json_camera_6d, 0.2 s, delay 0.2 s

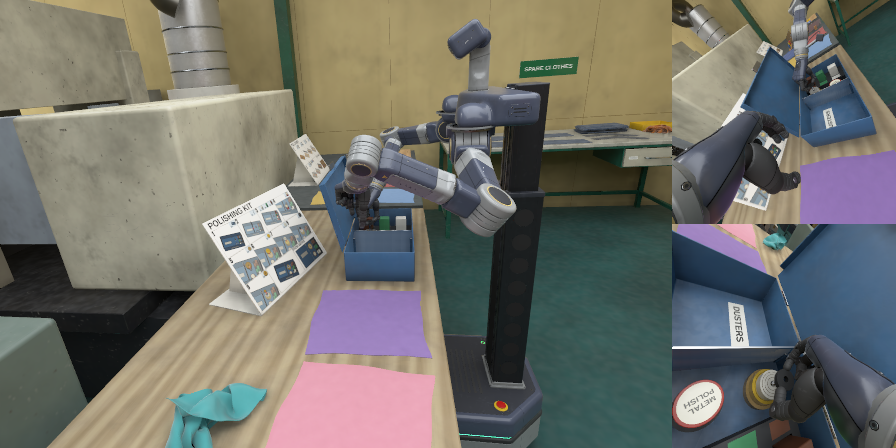R 122 4 1426, 5 94 33, -73 26 -63, 17, tips 17 21 106, 18 62 108, 6 45 64, -10 42 57, -22 41 52. L 59 -19 996, 4 86 51, 20 49 -85, 55, tips 15 -12 124, 24 -82 125, 6 -82 125, -10 -40 66, -21 -40 60. Base. Camera 603, -8 -93 -35
{"right": {"position": [0.122, 0.004, 1.426], "rotation": [0.677, 0.208, -0.706, -0.734, 0.261, -0.627], "gripper": 0.017, "thumb": [0.017, 0.021, 0.106], "index": [0.018, 0.062, 0.108], "middle": [0.006, 0.045, 0.064], "ring": [-0.010, 0.042, 0.057], "little": [-0.022, 0.041, 0.052]}, "left": {"position": [0.059, -0.019, 0.996], "rotation": [0.980, -0.135, 0.149, 0.197, 0.493, -0.848], "gripper": 0.055, "thumb": [0.015, -0.012, 0.124], "index": [0.024, -0.082, 0.125], "middle": [0.006, -0.082, 0.125], "ring": [-0.010, -0.040, 0.066], "little": [-0.021, -0.040, 0.060]}, "base": [0.000, 0.000, 0.000]}

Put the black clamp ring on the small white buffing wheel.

{"right": {"position": [0.123, 0.007, 1.426], "rotation": [0.673, 0.218, -0.707, -0.738, 0.262, -0.622], "gripper": 0.002, "thumb": [0.016, 0.023, 0.105], "index": [0.019, 0.057, 0.106], "middle": [0.006, 0.045, 0.064], "ring": [-0.010, 0.043, 0.057], "little": [-0.021, 0.040, 0.053]}, "left": {"position": [0.059, -0.019, 0.996], "rotation": [0.980, -0.135, 0.149, 0.197, 0.493, -0.848], "gripper": 0.055, "thumb": [0.015, -0.011, 0.125], "index": [0.024, -0.082, 0.125], "middle": [0.006, -0.081, 0.125], "ring": [-0.010, -0.040, 0.066], "little": [-0.021, -0.039, 0.060]}, "base": [0.000, 0.000, 0.000]}
